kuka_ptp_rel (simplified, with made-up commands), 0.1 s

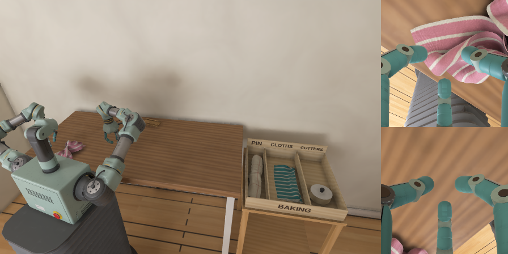R joints 112 1 -101 80 -103 101 31, 499 68 969, 9 -2 -100, -97 -25 -8, 29, tips 0 -23 146, 19 11 147, -19 11 147. L joints 123 85 -104 116 -129 134 -24, 342 463 961, 1 0 -100, 99 -12 1, 45, tips 0 30 146, 26 -15 147, -26 -15 147. Torso joints 266. Base. Camera -457 -853 1880, 77 32 -55, 38 -93 -2

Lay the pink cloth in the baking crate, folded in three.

R: GRIP(29.1)
L: PTP_REL {A1 -0.38, A2 1.39, A3 0.17, A4 0.71, A5 -0.68, A6 0.14, A7 -0.76}
L: GRIP(44.7)
